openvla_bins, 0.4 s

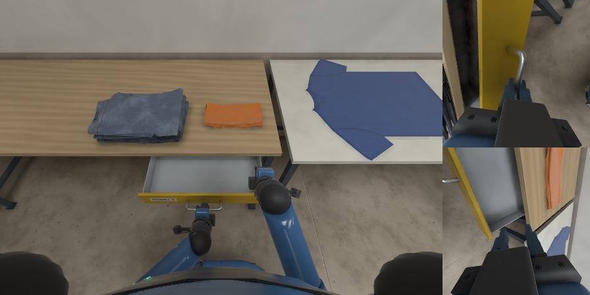R 132 98 718, 1 -12 99, 2 -99 -12, 38. L -69 250 839, -1 -17 99, 1 99 17, 12. Base. Head 0 55. Camera 1545, 0 -57 -82

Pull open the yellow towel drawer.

128 128 128 128 128 128 103 128 128 128 128 128 128 1 105 128 128 128 128
